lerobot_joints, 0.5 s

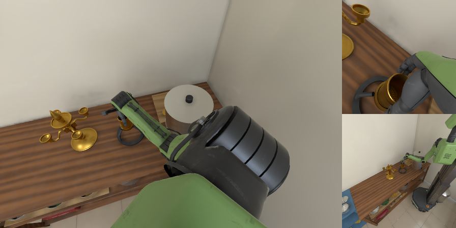R joints 19 7 89 -80 26, 564 -215 178, -11 15 -98, 90 -40 -16, 81, tips 16 -2 125, 24 95 126, 6 94 125, -10 40 66. Torso joints 855. Base. Camera 95 -55 838, 35 -44 -83, -78 -63 0
{"j1.pos": 18.7, "j2.pos": 7.1, "j3.pos": 88.9, "j4.pos": -80.4, "j5.pos": 25.6, "grip.pos": 85, "thumb_x.pos": 15.5, "thumb_y.pos": -1.9, "thumb_z.pos": 124.9, "index_x.pos": 24.1, "index_y.pos": 94.9, "index_z.pos": 125.8, "middle_x.pos": 6.4, "middle_y.pos": 94.0, "middle_z.pos": 125.4, "ring_x.pos": -10.1, "ring_y.pos": 40.0, "ring_z.pos": 66.1, "t1.pos": 854.8, "forward.pos": 0.0, "left.pos": 0.0, "turn_left.pos": 0.0}

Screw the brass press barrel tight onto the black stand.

{"j1.pos": 16.0, "j2.pos": 5.6, "j3.pos": 91.9, "j4.pos": -73.7, "j5.pos": -2.5, "grip.pos": 71, "thumb_x.pos": 15.4, "thumb_y.pos": 3.3, "thumb_z.pos": 124.9, "index_x.pos": 24.0, "index_y.pos": 89.3, "index_z.pos": 125.7, "middle_x.pos": 6.4, "middle_y.pos": 84.2, "middle_z.pos": 125.5, "ring_x.pos": -10.2, "ring_y.pos": 40.0, "ring_z.pos": 65.9, "t1.pos": 854.8, "forward.pos": 0.0, "left.pos": 0.0, "turn_left.pos": 0.0}
